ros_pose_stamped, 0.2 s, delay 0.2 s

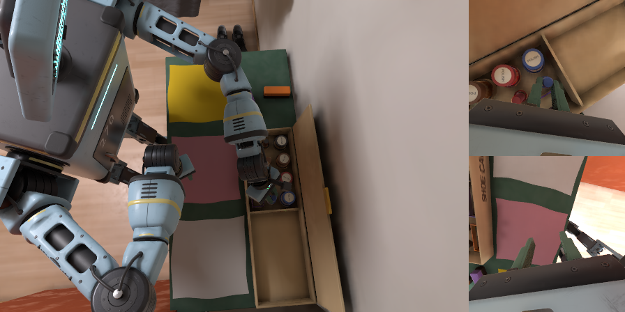R 293 -115 157, 6 -7 -100, -74 -67 0, 50. L 584 -83 73, 42 -19 -89, -40 -92 0, 19. Base. Camera 491 -236 1039, -6 26 -96, 97 23 0
right_pose: {position: {x: 0.2926, y: -0.1151, z: 0.1566}, orientation: {x: 0.914, y: -0.404, z: 0.040, w: 0.020}}
right_gripper: {position: 0.0499}
left_pose: {position: {x: 0.5836, y: -0.0832, z: 0.0726}, orientation: {x: 0.951, y: -0.200, z: 0.231, w: 0.050}}
left_gripper: {position: 0.0186}
base: {forward: 0.0000, left: 0.0000, turn_left: 0.000}

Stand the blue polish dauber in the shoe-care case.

right_pose: {position: {x: 0.2926, y: -0.1150, z: 0.1566}, orientation: {x: 0.914, y: -0.404, z: 0.040, w: 0.020}}
left_pose: {position: {x: 0.5839, y: -0.0835, z: 0.0693}, orientation: {x: 0.951, y: -0.201, z: 0.230, w: 0.046}}
left_gripper: {position: 0.0086}
base: {forward: 0.0000, left: -0.0001, turn_left: 0.000}
